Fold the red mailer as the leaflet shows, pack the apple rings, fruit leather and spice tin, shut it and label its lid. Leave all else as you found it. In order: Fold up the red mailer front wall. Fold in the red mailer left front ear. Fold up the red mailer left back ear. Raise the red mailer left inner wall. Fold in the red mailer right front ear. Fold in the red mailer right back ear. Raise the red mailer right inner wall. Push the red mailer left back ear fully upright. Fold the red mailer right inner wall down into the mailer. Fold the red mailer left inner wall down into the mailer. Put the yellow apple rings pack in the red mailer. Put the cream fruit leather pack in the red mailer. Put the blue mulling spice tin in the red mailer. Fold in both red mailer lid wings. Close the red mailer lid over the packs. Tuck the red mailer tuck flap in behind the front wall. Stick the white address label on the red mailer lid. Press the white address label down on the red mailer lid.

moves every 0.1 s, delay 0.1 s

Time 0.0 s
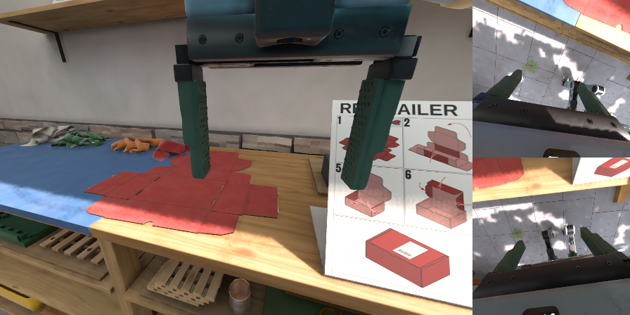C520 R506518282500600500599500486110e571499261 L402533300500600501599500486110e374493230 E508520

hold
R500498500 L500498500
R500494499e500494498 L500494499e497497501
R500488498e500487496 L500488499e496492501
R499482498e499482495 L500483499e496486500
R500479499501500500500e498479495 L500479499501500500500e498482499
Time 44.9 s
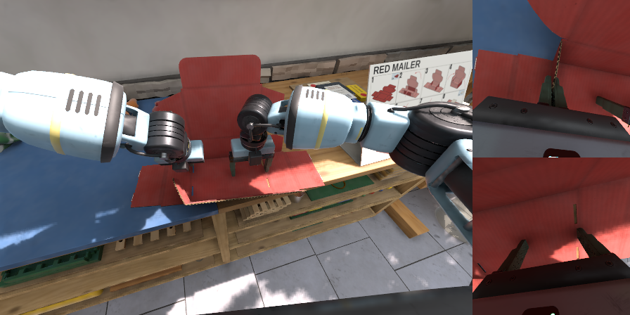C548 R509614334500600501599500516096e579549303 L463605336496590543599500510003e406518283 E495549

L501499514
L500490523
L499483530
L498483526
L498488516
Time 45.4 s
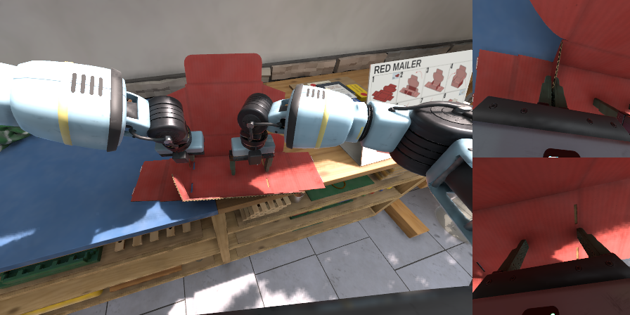C549 R509614334499600501599501513096e579549302 L463601342497593537600500508002e407518283 E495549

hold
hold
L498495505504499501540
L497494505502499501540
L497495502498499500540
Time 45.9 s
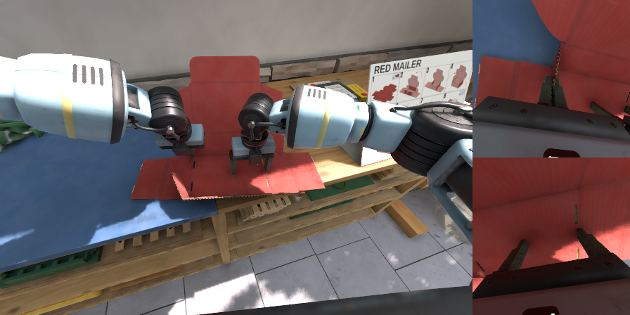C549 R509614334500600501599500513096e579549302 L462599344497592539600500508016e407517283 E495549

L495495500491499500540
L491492498485500499538
L488490497482500499500
L485491495481500498500
L477496490483500497500e489506497
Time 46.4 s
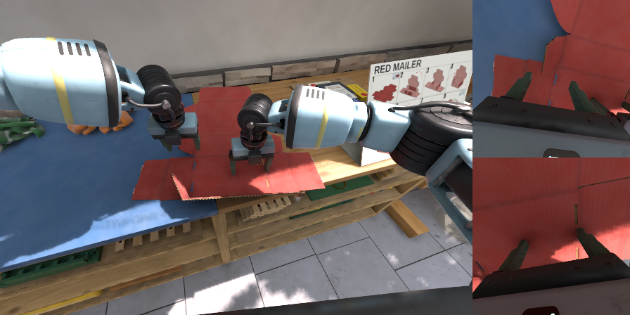C549 R509614334500600502599500513096e579549302 L458594343498598517600501508076e406519283 E495549

L467504484486500497500e479506492
L460513480491500497500e469507486
L457520479e463508481
L460523480499500498500e464508479
L467525483500500498500
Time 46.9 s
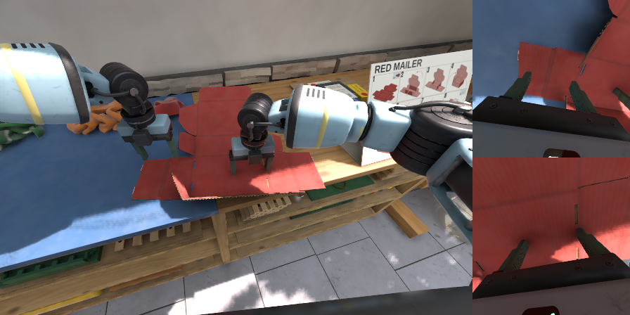C549 R509614334500600501599500513096e579549302 L439599333503600500600497508076e390522275 E495549

L478529489
L489530496500500499500
L497525499
L499516501
L500508501
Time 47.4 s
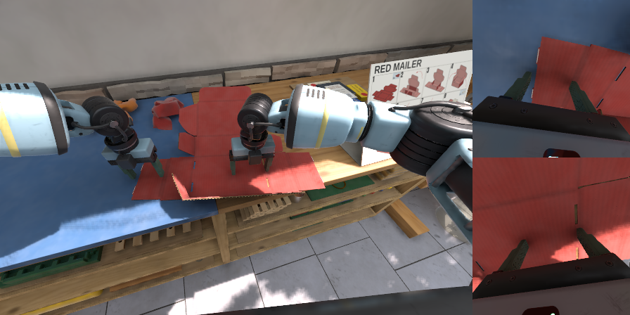C549 R509614334500600501599500513096e579549302 L431613329506600500600494508076e385529273 E495549

hold
hold
L505504501
L508504501
L510504501
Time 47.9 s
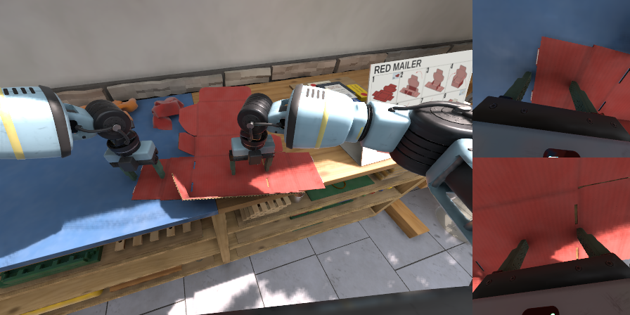C549 R509614334500600502599500513096e579549302 L431613329504600501600496508077e386529274 E495549

L509502500
L507497500500501494500
L505489501500500490500
L506481501501500485500
L508476501501500483500e482499483
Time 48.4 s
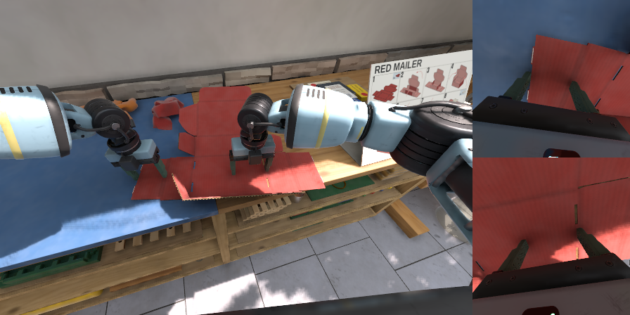C549 R510614334500600501599500513096e580549302 L433610329512599501599488508077e382529270 E495549

L511474501501500481500
L515474502501500481500
L517476502501500484500
L517480502501501487500
L506488502500501490500
